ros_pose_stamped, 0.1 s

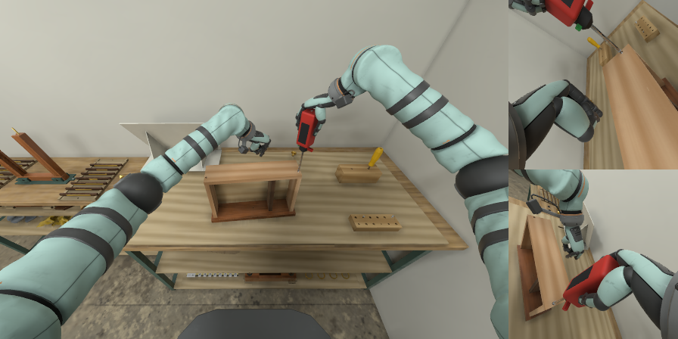R 541 -157 419, -3 5 -100, 76 65 1, 35, tips 9 15 104, 18 62 105, 4 64 105. L 597 -25 284, 16 3 -99, -46 89 -5, 0, tips 18 -37 68, 15 -40 105, 5 -37 63. Base. Head 0 42. Camera 84 -1 685, 73 0 -68, 0 -100 0
right_pose: {position: {x: 0.5414, y: -0.1566, z: 0.4186}, orientation: {x: -0.416, y: -0.909, z: -0.018, w: 0.026}}
right_gripper: {position: 0.0350}
right_thumb: {thumb_x: 0.0094, thumb_y: 0.0154, thumb_z: 0.1040}
right_index: {index_x: 0.0182, index_y: 0.0623, index_z: 0.1050}
right_middle: {middle_x: 0.0039, middle_y: 0.0637, middle_z: 0.1053}
left_pose: {position: {x: 0.5971, y: -0.0246, z: 0.2840}, orientation: {x: -0.236, y: 0.968, z: -0.006, w: 0.081}}
left_gripper: {position: 0.0000}
left_thumb: {thumb_x: 0.0180, thumb_y: -0.0373, thumb_z: 0.0675}
left_index: {index_x: 0.0148, index_y: -0.0402, index_z: 0.1047}
left_middle: {middle_x: 0.0049, middle_y: -0.0369, middle_z: 0.0626}
base: {forward: 0.0000, left: 0.0000, turn_left: 0.000}
head: {pan: -0.001, tilt: 0.732}

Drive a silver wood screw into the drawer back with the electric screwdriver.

right_pose: {position: {x: 0.5418, y: -0.1572, z: 0.4109}, orientation: {x: -0.421, y: -0.907, z: -0.017, w: 0.026}}
right_gripper: {position: 0.0201}
right_thumb: {thumb_x: 0.0191, thumb_y: 0.0629, thumb_z: 0.0793}
right_index: {index_x: 0.0168, index_y: 0.0315, index_z: 0.0926}
right_middle: {middle_x: 0.0034, middle_y: 0.0424, middle_z: 0.0974}
left_pose: {position: {x: 0.5978, y: -0.0249, z: 0.2836}, orientation: {x: -0.236, y: 0.968, z: -0.006, w: 0.080}}
left_thumb: {thumb_x: 0.0183, thumb_y: -0.0373, thumb_z: 0.0672}
left_index: {index_x: 0.0148, index_y: -0.0400, index_z: 0.1048}
left_middle: {middle_x: 0.0047, middle_y: -0.0366, middle_z: 0.0628}
base: {forward: -0.0001, left: 0.0001, turn_left: 0.000}
